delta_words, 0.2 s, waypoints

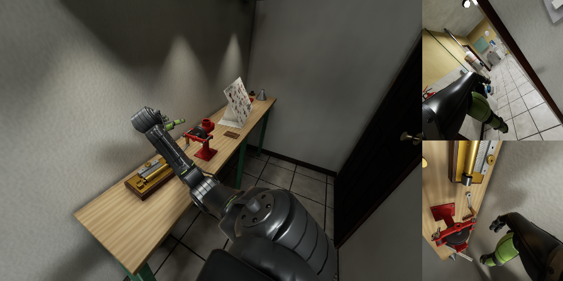R -153 343 633, 59 23 77, -74 54 41, 63, tips 15 4 125, 23 80 125, 6 83 125, -10 40 66, -21 39 60. L -608 271 -123, -40 89 22, 77 46 -44, 72, tips 15 13 123, 15 -106 124, 6 -43 74, -10 -40 66, -22 -39 59. Base. Head -60 34. Camera 613, 0 56 83, 100 0 0

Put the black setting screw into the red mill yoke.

R left 5 up 25 away 13 tipnear 1 cw 4 tipleft 12 close 10t500509500i500498500m500497500r500500500l500500500 L right 0 open 1i500499500m500500499l500500500 B500500500 E500500
